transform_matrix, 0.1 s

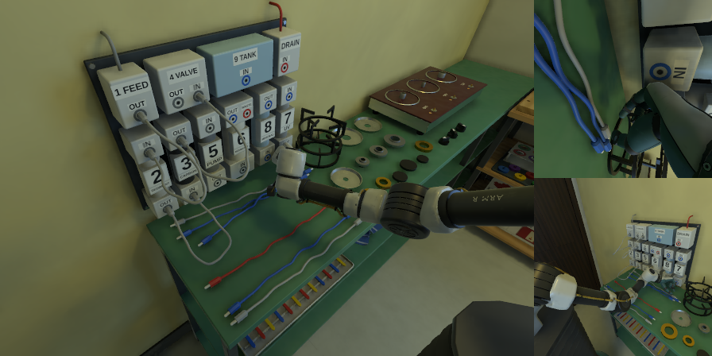R 458 -654 839, -42 -56 -71, 81 -59 -1, 12, tips 15 28 124, 15 66 125, 6 44 75, -10 40 66, -22 39 59. Base. Camera 388 119 1481, 15 -73 -67, -98 -21 1
matrix: 0.415 0.808 -0.417 0.458 0.582 -0.588 -0.561 -0.654 -0.699 -0.009 -0.715 0.839; gripper: 0.012; thumb: 0.015 0.028 0.124; index: 0.015 0.066 0.125; middle: 0.006 0.044 0.075; ring: -0.010 0.040 0.066; little: -0.022 0.039 0.059
base: 0.000 0.000 0.000

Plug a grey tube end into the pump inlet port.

matrix: 0.407 0.759 -0.508 0.451 0.479 -0.651 -0.589 -0.658 -0.778 -0.003 -0.628 0.831; thumb: 0.014 0.027 0.124; middle: 0.007 0.043 0.075; ring: -0.010 0.040 0.065; little: -0.021 0.039 0.059
